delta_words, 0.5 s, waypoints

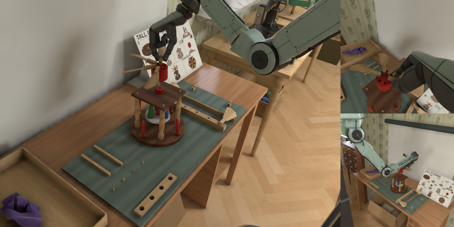R 7 508 962, 1 90 -44, -98 9 17, 0, tips 21 42 148, 22 68 150, 8 54 76, -13 52 67. Base. Camera 821, 5 62 78, 100 -8 0

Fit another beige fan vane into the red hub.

R left 16 up 1 near 3 ccw 21t501509498i501492497m500500500r500500500 B500500500
